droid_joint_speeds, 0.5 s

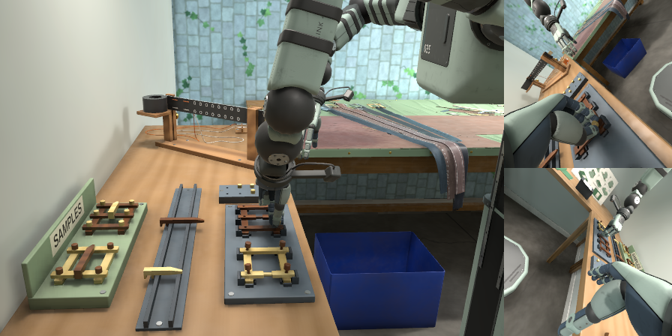R joints 105 77 46 131 31 2 -115, 327 -208 68, -1 0 -100, 36 93 -1, 81, tips 13 -10 103, 18 89 104, 3 90 105, -11 90 102. L joints 112 1 -13 106 -49 -5 -86, 415 132 41, 0 0 -100, -9 100 0, 0, tips 11 -34 103, 20 -49 106, 5 -41 104, -8 -36 47. Torso joints 817. Base. Camera 440 859 399, 3 -94 -34, -100 -3 1

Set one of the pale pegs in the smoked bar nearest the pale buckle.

[0.00, 0.00, 0.00, 0.00, 0.00, 0.00, 0.00, 0.00, 0.000, 0.000, 0.000, 0.000, 0.000, 0.000, 0.000, 0.000, 0.000, 0.000, 0.000, 0.000, 0.00, 0.00, 0.00, 0.00, 0.00, 0.00, 0.00, 0.99, -0.007, 0.027, 0.009, 0.002, -0.026, 0.009, 0.001, -0.009, 0.003, 0.000, 0.000, 0.000, 0.000, 0.000, 0.000, 0.000]
